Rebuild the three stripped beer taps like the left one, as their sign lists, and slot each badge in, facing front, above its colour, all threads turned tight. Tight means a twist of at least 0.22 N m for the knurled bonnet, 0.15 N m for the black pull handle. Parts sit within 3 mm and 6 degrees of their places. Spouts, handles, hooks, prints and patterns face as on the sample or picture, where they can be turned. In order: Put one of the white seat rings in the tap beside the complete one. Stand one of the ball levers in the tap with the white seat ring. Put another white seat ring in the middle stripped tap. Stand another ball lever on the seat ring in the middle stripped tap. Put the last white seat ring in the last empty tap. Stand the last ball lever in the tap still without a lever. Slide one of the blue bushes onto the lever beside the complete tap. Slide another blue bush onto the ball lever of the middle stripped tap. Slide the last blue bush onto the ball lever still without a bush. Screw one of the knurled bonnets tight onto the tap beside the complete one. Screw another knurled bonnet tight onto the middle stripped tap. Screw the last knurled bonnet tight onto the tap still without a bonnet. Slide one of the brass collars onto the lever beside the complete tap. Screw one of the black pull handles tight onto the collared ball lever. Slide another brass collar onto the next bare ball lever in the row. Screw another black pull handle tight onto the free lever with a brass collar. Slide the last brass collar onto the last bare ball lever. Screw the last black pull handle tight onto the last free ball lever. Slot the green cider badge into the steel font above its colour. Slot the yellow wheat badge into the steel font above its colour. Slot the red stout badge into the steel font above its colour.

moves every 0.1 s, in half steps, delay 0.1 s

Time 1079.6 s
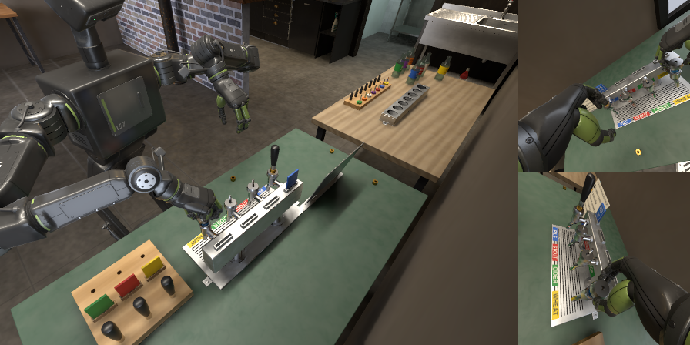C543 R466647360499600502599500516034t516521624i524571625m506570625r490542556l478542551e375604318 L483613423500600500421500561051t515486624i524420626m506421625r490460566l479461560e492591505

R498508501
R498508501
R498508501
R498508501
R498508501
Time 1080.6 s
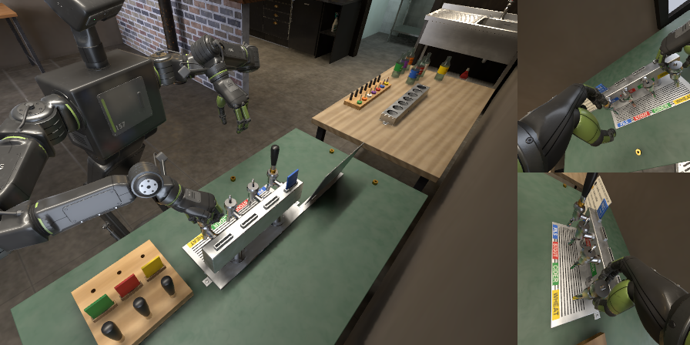C543 R466651359500600502599500516034t516521624i524571625m506570625r490542556l478542551e375606318 L483613423500600500421500561051t515486624i524420626m506421625r490460566l479461560e492591505

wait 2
R498500501
R498504501t500517496i499491498m500493498r500501500
R498508501
R498508501
R498508501
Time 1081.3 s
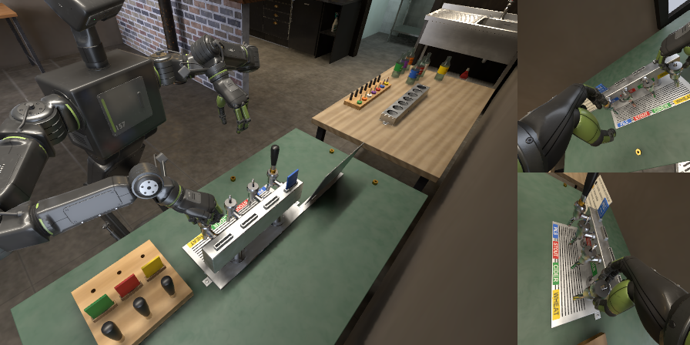C543 R466652359500600502599500516034t515521624i524571625m506570625r490543556l478542551e375606319 L483613423500600500421500561051t515486624i524420626m506421625r490460566l479461560e492591505

R498508501
R498510501
R498508501
R498498501
hold
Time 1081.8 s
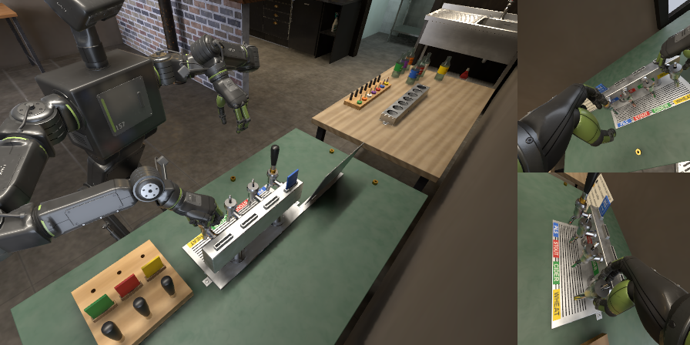C543 R466655360500600502599500516033t514521624i524571625m506569625r490543556l478542551e375607319 L483613423500600500421500561051t515486624i524420626m506421625r490460566l479461560e492590505

hold
R498498501
hold
Rt503517497i498490498
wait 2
R498498504494502499500
R497500505494530499500e511512504
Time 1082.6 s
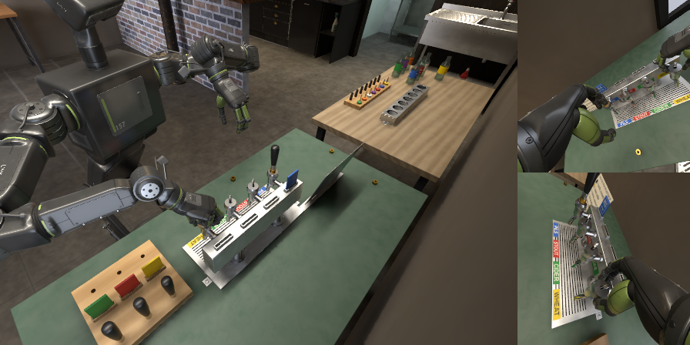C543 R466654360500600502599500516034t515521624i524571625m506569625r490543556l478542551e375607319 L483613423500600500421500561051t515486624i524420626m506421625r490460566l479461560e492591505

R495500504498568501500
R497500502501592502500
R498500504500604500500
R500500503500610500500
R500502503501610502500e599504545
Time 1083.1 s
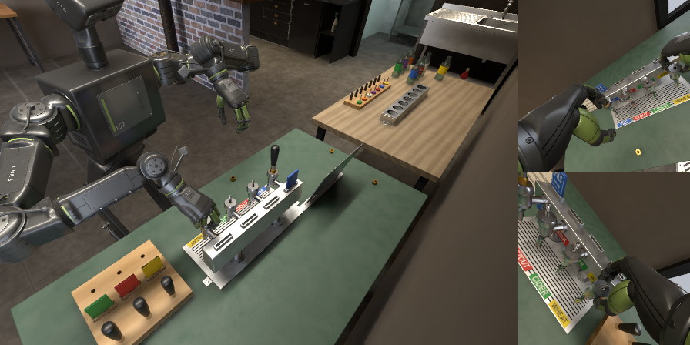C543 R465654360500600500589500455034t514522624i524571626m506570625r490543556l478542551e384611322 L483613423500600500421500561051t515486624i524420626m506421625r490460566l479461560e492590504

R500502503501612502500e601470548
R500502503500612503500e594446548
R501502502500612503500e585442553
R500502500500612503500t505518496m500494499e576434555
R500502500500612503500t503510498i499495499m500497499e563436555 Le500506497
